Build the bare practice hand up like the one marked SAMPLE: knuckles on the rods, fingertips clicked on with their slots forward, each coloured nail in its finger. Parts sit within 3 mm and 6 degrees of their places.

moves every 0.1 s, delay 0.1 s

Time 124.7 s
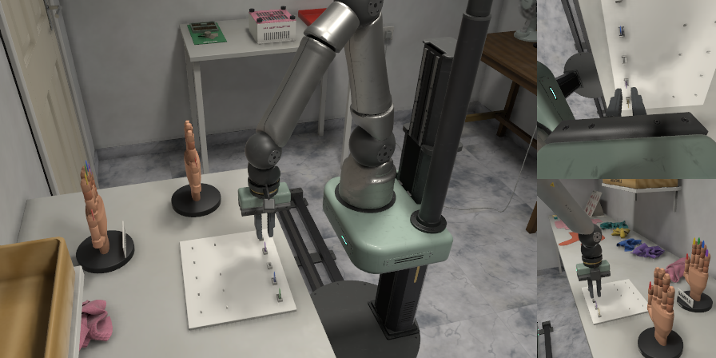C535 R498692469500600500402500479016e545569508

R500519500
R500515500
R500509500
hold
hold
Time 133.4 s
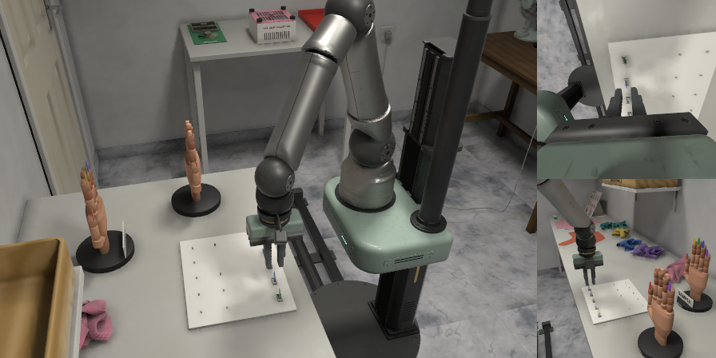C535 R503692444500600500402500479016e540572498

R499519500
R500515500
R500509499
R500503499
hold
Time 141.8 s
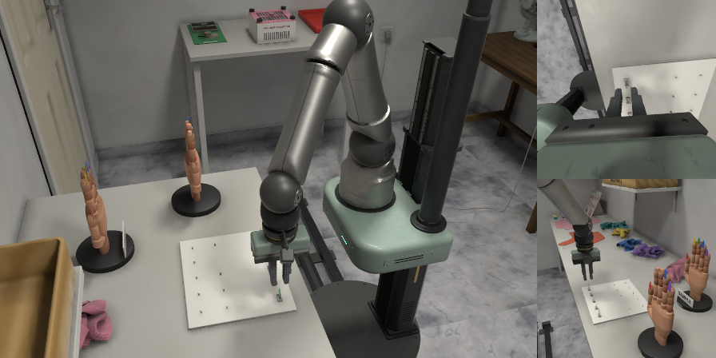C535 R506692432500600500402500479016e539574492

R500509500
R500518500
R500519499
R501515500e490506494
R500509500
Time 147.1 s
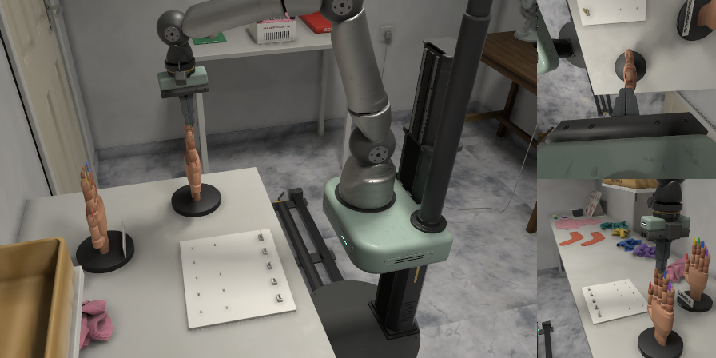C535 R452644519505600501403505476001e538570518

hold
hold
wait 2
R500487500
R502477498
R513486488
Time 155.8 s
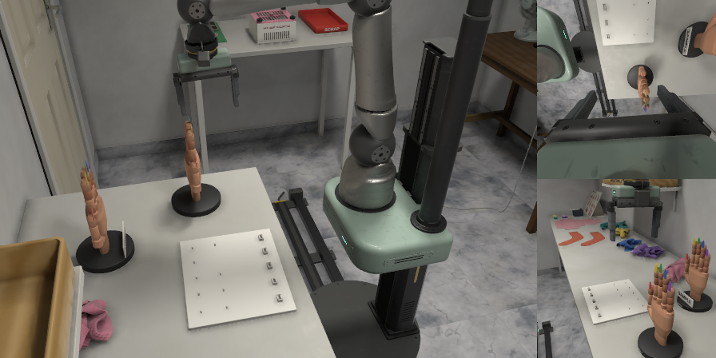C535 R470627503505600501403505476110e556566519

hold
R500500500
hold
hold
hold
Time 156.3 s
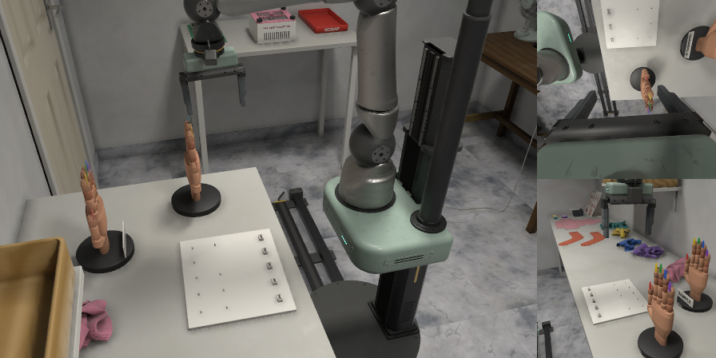C535 R471626502505600501403505476110e557566519

hold
hold
hold
hold
hold
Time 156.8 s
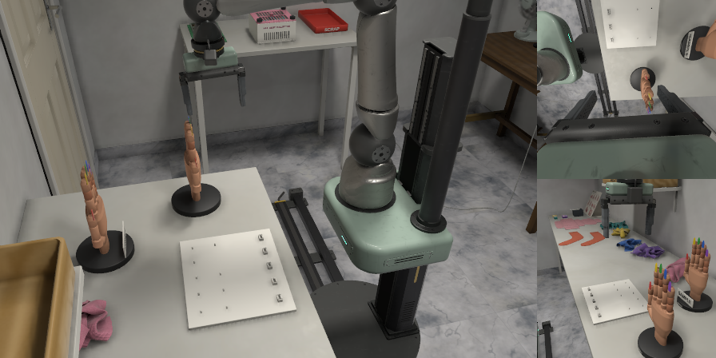C535 R471626502505600501403505476110e557566519

done
